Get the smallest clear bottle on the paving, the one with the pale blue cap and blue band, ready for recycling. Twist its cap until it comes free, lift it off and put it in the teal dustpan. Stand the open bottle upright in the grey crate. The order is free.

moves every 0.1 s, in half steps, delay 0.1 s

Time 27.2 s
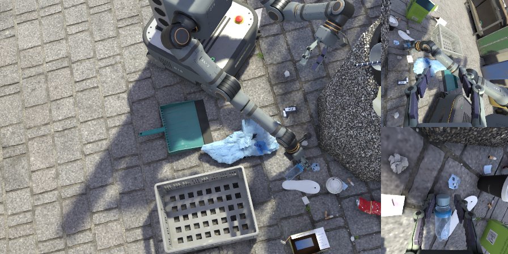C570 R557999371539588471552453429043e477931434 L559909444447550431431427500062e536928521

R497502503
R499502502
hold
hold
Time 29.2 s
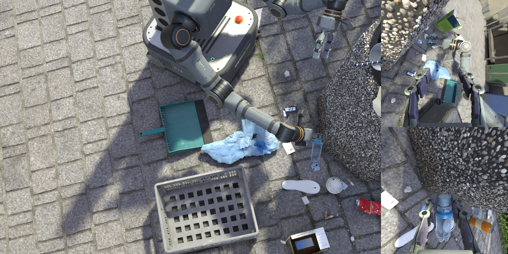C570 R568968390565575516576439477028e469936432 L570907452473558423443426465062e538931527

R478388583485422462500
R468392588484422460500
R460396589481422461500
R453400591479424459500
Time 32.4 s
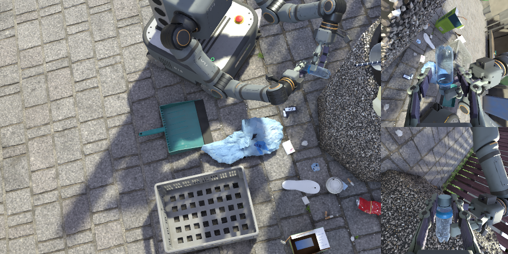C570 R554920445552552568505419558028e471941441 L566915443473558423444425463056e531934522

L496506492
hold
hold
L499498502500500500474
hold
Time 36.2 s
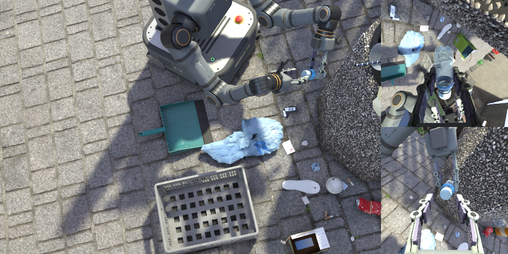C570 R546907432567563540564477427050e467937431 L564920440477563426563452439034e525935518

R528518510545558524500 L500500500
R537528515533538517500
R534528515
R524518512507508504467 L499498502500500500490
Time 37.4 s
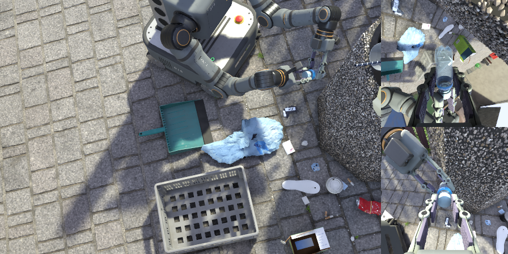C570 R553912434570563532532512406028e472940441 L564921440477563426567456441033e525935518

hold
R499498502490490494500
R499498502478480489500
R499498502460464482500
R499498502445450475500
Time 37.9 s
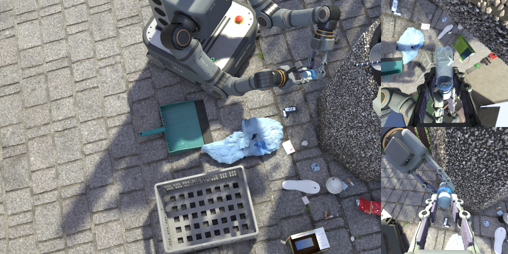C570 R553912434571563532535508407028e472940441 L564921440478563425567455442033e524935518

R499498502428434468500
R499498502413422461500
R499498502404414456500
R500498500401410454500
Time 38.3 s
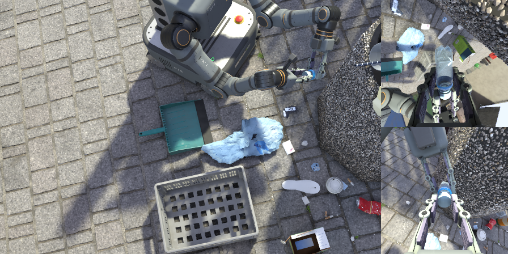C570 R553912434570564532561470427028e472940441 L564921440477563426567455441033e525935518

R500498500399408452500
R500496500399408452500
R500496500399408452500 L499498502
R500496500399408452500
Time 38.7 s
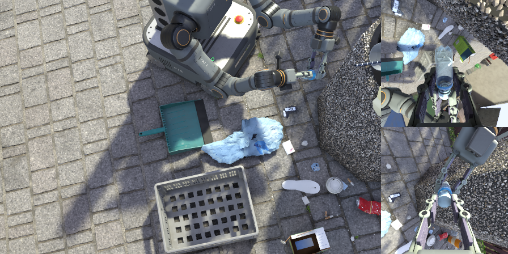C570 R553912434570564532569428492028e472940441 L564921439477564426567456441033e525935517

R502496501399408452500
R500496503399408452500
R500496503399406452500
R500496503399406452500
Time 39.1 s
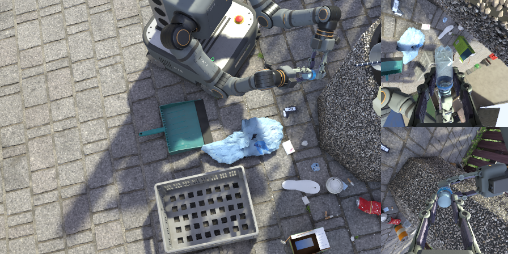C570 R552912433570564532535431563028e472940441 L564921440477564426568456441033e525935517

R500496503399406452500
R500496503399406452500
R500496503399406452500
R500496503399406452500
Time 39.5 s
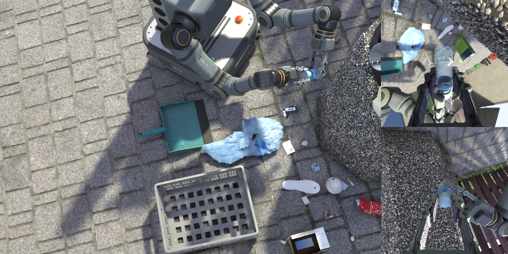C570 R552912433570564531479476595028e472940441 L564921440477563426568456441033e525935518

R500496503398406454500
R500496503399406455500
R500496503399406455500
R499496504399406455500
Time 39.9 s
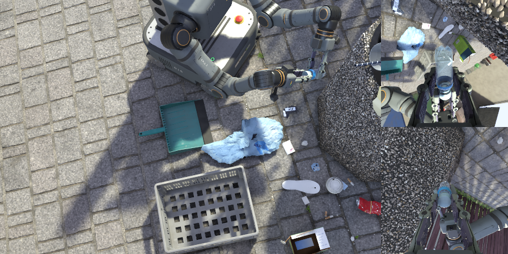C570 R552911433571564531437537568028e472940441 L564921440477563426568456441033e525935518

R499496504399406455500
R499496504398406454500
R499498504399406455500
R499498504401408456500
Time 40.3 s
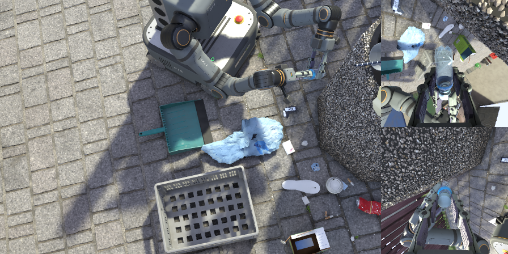C570 R552911433571563531434575499028e472940441 L564921440476563426568456441033e525935518

R500498503411418460500
R499496502426432467500
R494494501451456477500
R493490499
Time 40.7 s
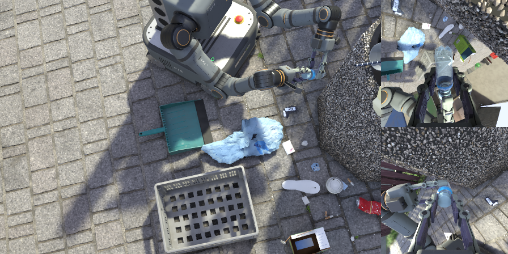C570 R552911433570563532467569436028e472940441 L564921440476563426567456440033e525935518

R493492499
R494494501
hold
hold
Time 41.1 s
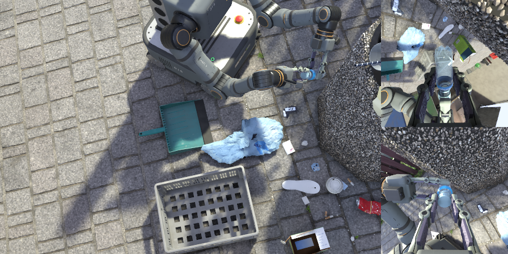C570 R551910433571563532477563425028e471940440 L564921440477563426567456441033e525935518

hold
R493492499
R484488494
R469498487
R456520481
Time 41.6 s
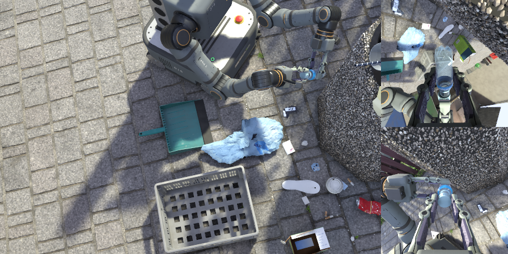C570 R550909433571563532477563426028e471940438 L564921440477563426567456441033e525935518

R440552476
R427580475 L500496500
R418598476502504504500 L502488501501496506500
R413606479507512511500 L503478503503492515500
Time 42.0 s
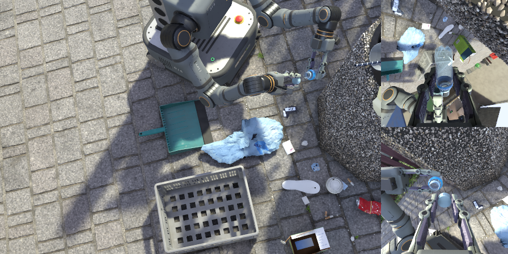C570 R542916429571563531477563426028e456944431 L564921440477563426567456441033e525935518

R412606481515530523500 L506476505504486529500
R409606484523546535500 L506478508508482543500
R408606486525558542500 L507486511510478550500
R404606487525564545500 L503494513512476554500
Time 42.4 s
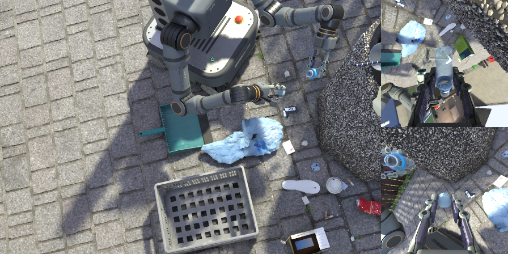C570 R528934425568568526461564434028e426944424 L565918440473562426576467444033e528933518

R401604488521564546500 L499502510514474556500
R397600489520564545500 L493510505514476556500
R394598490515564544500 L481522489511482543500
R391596493511562543500 L468530473507490526500
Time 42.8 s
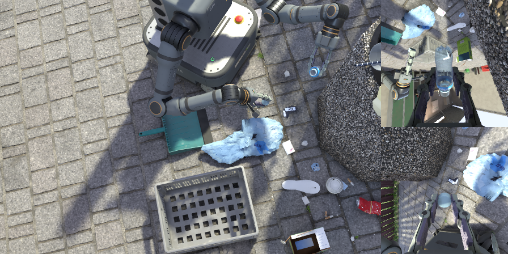C570 R512951423557581513427557463028e404934421 L565918441465557426589496455033e532933521

R389592496508562543500 L461530465503494513500
R388590497504560542500 L466526469
R385586498501560543500 L478514479
R381584499497558541500 L488506490500500500500
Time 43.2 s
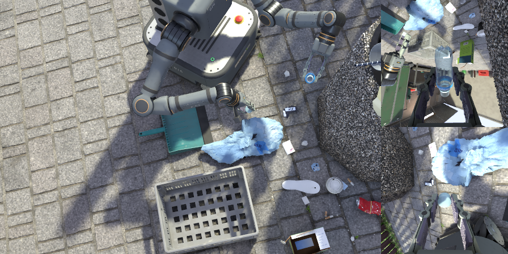C570 R495967422538592501408538495028e392919417 L560923437462555426591509459033e526935519

R378580500494556542500
R377578501491554539500
R375576503486552538500
R374574504484550538500
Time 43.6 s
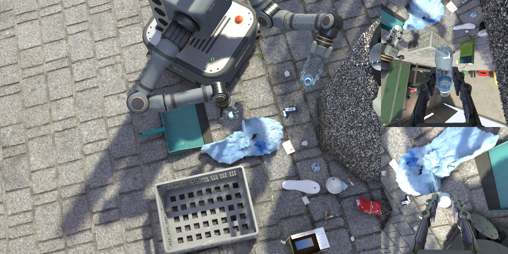C570 R476981422516598490405518525028e386919421 L558924435462555426591509459033e525935518

R372572503479548537500
R371570504476546538500
R370570506475542536500
R370568509472538537500
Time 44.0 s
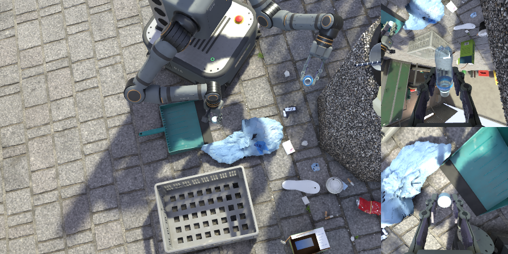C570 R456993422492597479413504549028e380931440 L558924435461555426591509459033e525935518

R372568510469534534500
R376568511469530531500
R390566510470522527500
R411562509476516522500
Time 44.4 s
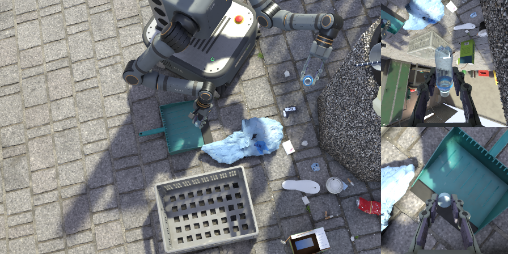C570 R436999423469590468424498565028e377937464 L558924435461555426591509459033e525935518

R441550508483510514500
R468538507
hold
hold
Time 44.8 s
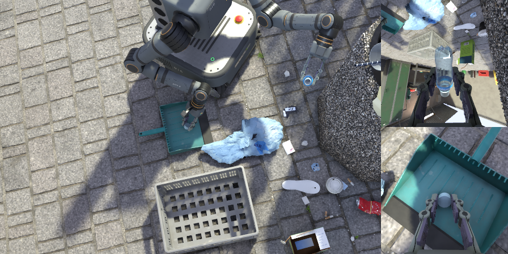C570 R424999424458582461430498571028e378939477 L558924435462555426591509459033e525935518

R500502500
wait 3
L500498500
hold
hold
R500498500 L500498500
hold
hold
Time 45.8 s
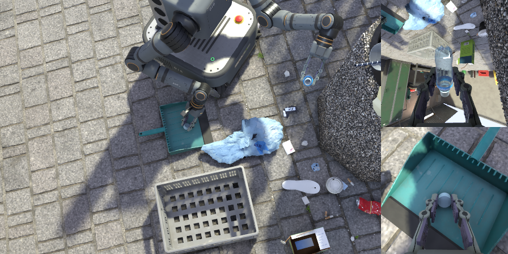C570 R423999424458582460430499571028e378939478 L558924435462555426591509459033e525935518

hold
R500498500500500500519
hold
hold
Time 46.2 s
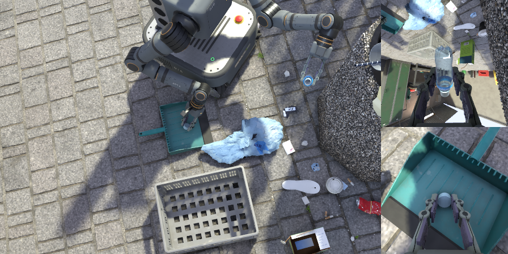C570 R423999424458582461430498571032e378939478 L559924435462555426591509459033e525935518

hold
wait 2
R503496500
R510486501501498498500
R528472497507496495500
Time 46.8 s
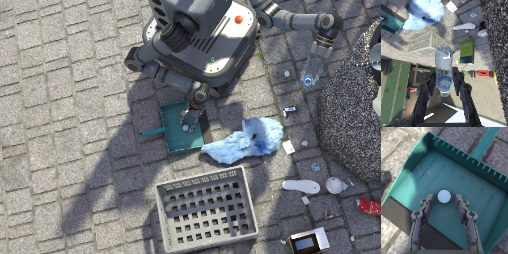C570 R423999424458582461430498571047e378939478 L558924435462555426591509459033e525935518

R557450491515490489500
R586432481521484484500
R604422475525478479500
R612416469525472476500
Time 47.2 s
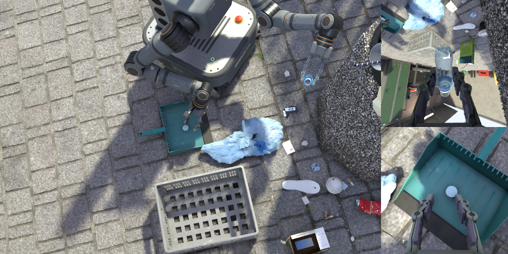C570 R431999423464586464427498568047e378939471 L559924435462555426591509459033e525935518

R615414468525470476500
R615414468523466475500
R615412468522464474500
R614412470520462473500
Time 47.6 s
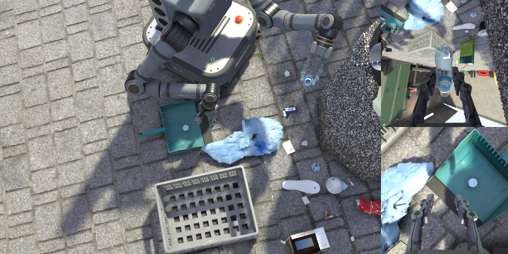C570 R449995418481594472417500555047e380934445 L558924435462555426591509459033e525935518

R612408471519462471500
R614408473517460470500
R614406476514456470500
R616404477513454469500
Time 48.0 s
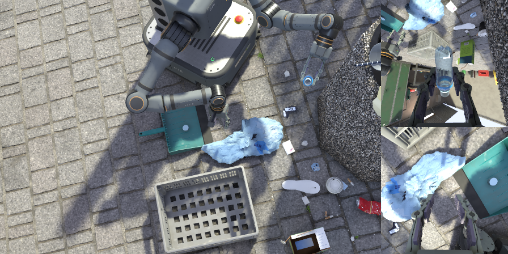C570 R468981413501598480407508536047e387914418 L559924435462555426591509459033e525935518

R614402478510450466500
R613402480505446463500
R612400484501442462500
R614398488498440459500
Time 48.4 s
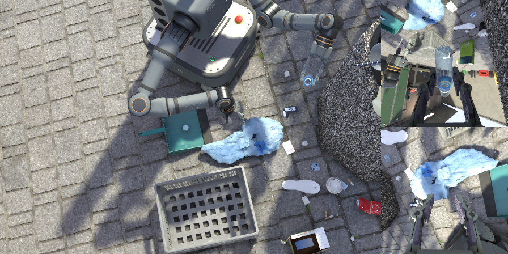C570 R486966410521597489403523511047e393902409 L559924435462555426591509459033e525935518

R613396496495436459500
R611392501492434457500
R607390506486430454500
R603390513480426452500
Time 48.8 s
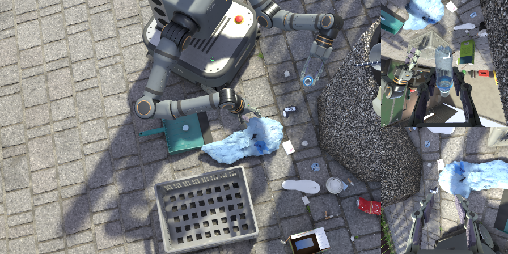C570 R503950408544590499412542478047e399917411 L559924435462555426591509459033e525935518

R598390520474424450500
R595392527471424450500
R590392533467426449500
R586394538468436455500
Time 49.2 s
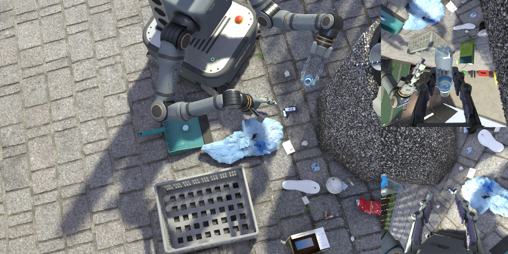C570 R519933410563577512443557441047e413928413 L559924435462555426591509459033e525935518

R584394546477456468500
R587398552487476481500
R593408560
R599434562
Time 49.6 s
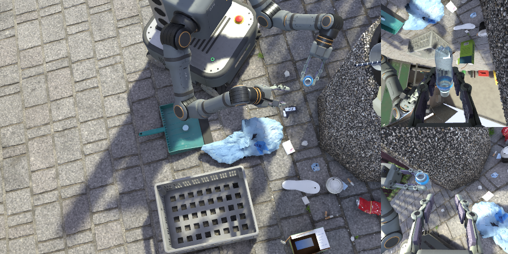C570 R533916417572565522474555421047e438937418 L559924435462555426591509459033e525935518

R599478556
R588514545499500502500
R563530527
R538526516500500500474
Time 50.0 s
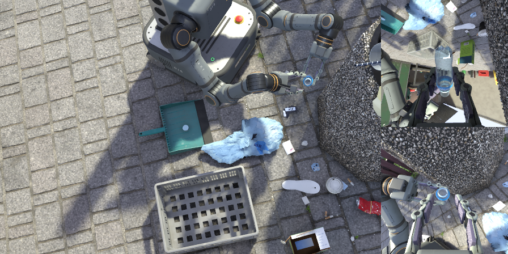C570 R549910425573565523476555420047e467939434 L559924435462555426591509459033e525935518

R518516507
R506508502500502500500
hold
hold
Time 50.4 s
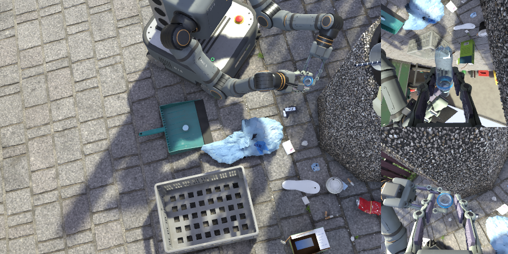C570 R554913427573565523476555420038e471940440 L559924435462555426591509459033e525935518

hold
hold
hold
R502498501500500500496
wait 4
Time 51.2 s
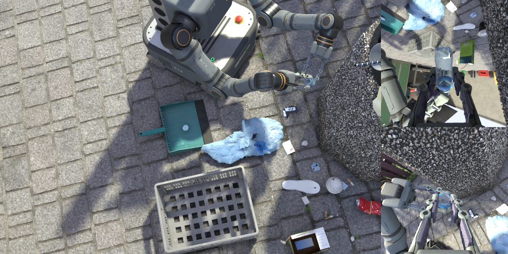C570 R554913427572565523476555420025e471940440 L559924435462555426591509459033e525935518

L498498499500500500523
hold
R500500503
L499498502
hold
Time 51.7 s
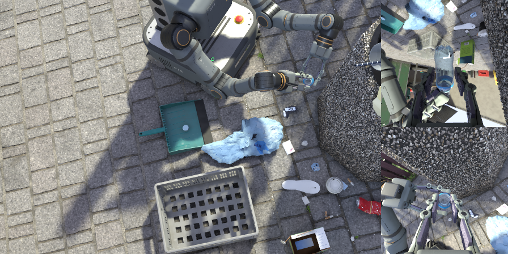C570 R554913427572565523476555420025e471940440 L559924435461555426591509459051e525935518

hold
L502494507
L509486518
R492498494 L516476531
R478498476 L522468542
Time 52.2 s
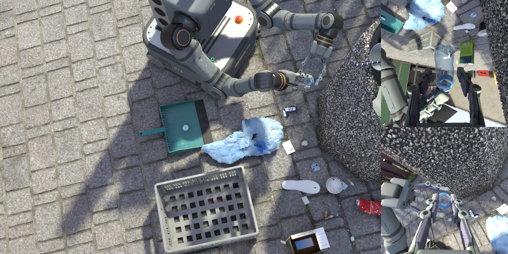C570 R554913427572565523476555420025e471941441 L559923436461555426591509459056e525935518

R458500454 L522466545
R435504428500502500500 L519470539
R418506411499504502500 L513478529
R410506399497506503500 L507486516
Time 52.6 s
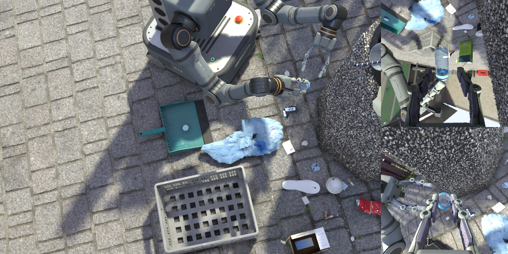C570 R548914421573565522476555420025e463940432 L562918442462555426591509459056e530934522

R408506395496508505500
R409506390496512505500
R411504389493514505500
R413504386492518506500
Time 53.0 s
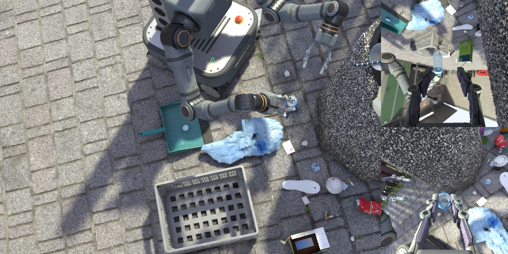C570 R534915404572567518471553420025e438933414 L563917444462555426591509459056e532934523

R417504381489522509500
R421506379488526511500
R424508376486530514500
R426512376484536516500
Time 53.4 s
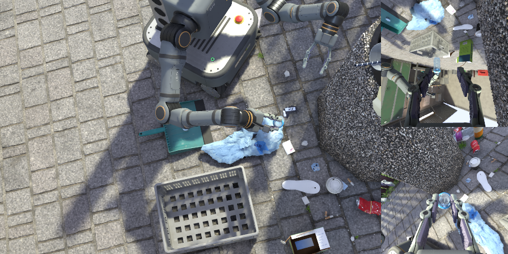C570 R520917385571570507460548422025e416918406 L563917444461555426591509459056e532934523

R428518374483540517500
R426528376482544519500
R424538382482544519500
R422548388482544519500
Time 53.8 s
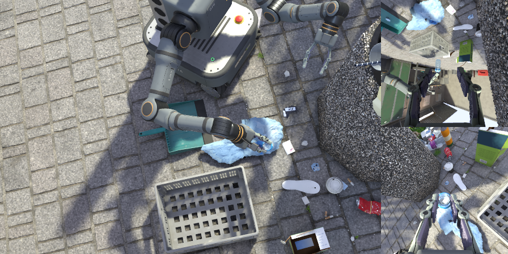C570 R509920365563576487441537429025e405907405 L563917444461555426591509459056e532934523

R418558395482542519500
R417568402482540519500
R417576410483538517500
R417582418486534517500
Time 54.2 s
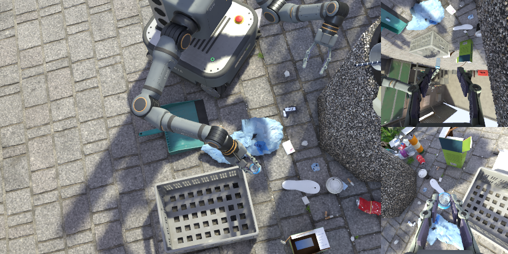C570 R496929347550580466422524442025e398898405 L563917444461555426591509459056e532934523

R418588424487532515500
R421596429487530515500
R425604434487530513500
R429612441487528513500
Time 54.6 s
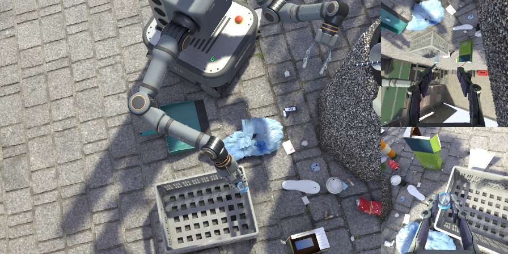C570 R484943333536580452411513456025e396896406 L563917444462555426591509459056e532934523

R437618447488528511500
R446624455491524511500
R459630465492522509500
R470634477494516508500
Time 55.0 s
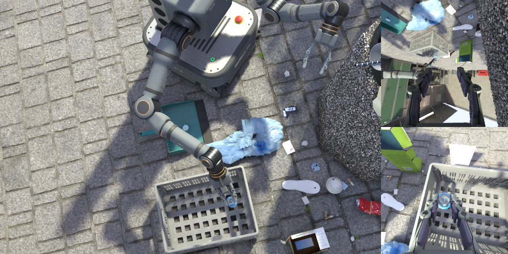C570 R473961323523579443405505469025e399913409 L563917444462555426591509459056e532934523

R480630486495512506500
R490612494496508505500
R497590497
R500564503
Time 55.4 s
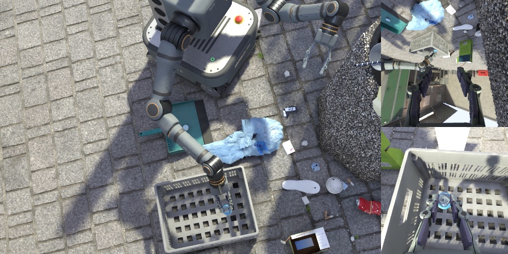C570 R468982319516578439403501477025e407928415 L563917444462555426591509459056e532934523

R503542505
hold
R502508504
hold
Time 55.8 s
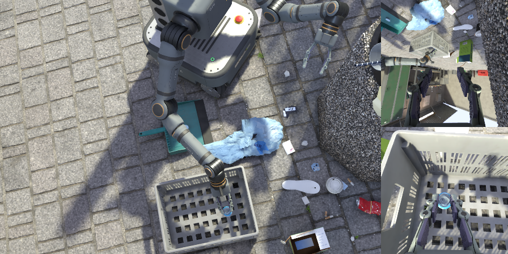C570 R469991319515578439403500477025e411933417 L563917444462555426591509459056e532934523

hold
R500498500
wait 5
R500494500
hold
hold
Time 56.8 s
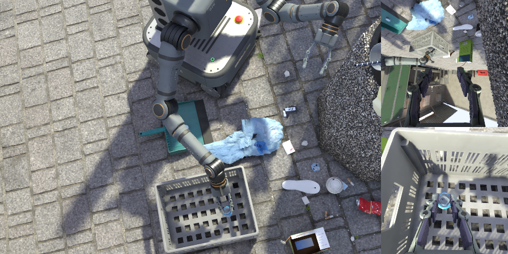C570 R469991319515578439403500477025e411933417 L563917444462555426591509459056e532934523

hold
R499496502499500502522
hold
R499498502
